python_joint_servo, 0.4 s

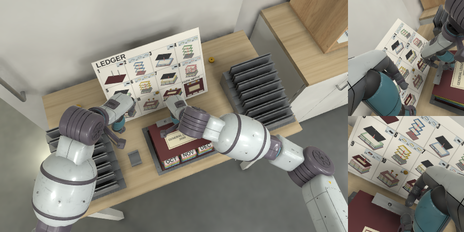R joints 89 23 -55 95 32 -92 56, 843 -18 96, 0 3 -100, 100 -8 0, 8, tips 24 37 134, 27 75 135, 9 56 78. L joints 100 38 -47 91 74 -83 -1, 833 158 257, 0 0 -100, -73 68 0, 23, tips 22 -28 153, 23 -88 154, 8 -55 93. Torso joints 426. Base. Camera 464 124 1114, 35 -13 -93, -36 -93 -1
right.servo_j([1.557, 0.403, -0.965, 1.654, 0.556, -1.600, 0.985])
right.gripper.move(0.008)
right.move_thumb(0.024, 0.037, 0.134)
right.move_index(0.027, 0.075, 0.135)
right.move_middle(0.009, 0.056, 0.078)
left.servo_j([1.739, 0.669, -0.822, 1.583, 1.290, -1.451, -0.013])
left.gripper.move(0.023)
left.move_thumb(0.022, -0.028, 0.153)
left.move_index(0.023, -0.088, 0.154)
left.move_middle(0.008, -0.055, 0.093)
torso.move(0.426)
base.move(0.000, 0.000, 0.000)

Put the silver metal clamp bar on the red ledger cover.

right.servo_j([1.544, 0.403, -0.968, 1.651, 0.545, -1.587, 0.986])
right.gripper.move(0.000)
right.move_thumb(0.025, 0.047, 0.129)
right.move_index(0.029, 0.064, 0.130)
left.move_index(0.022, -0.088, 0.154)
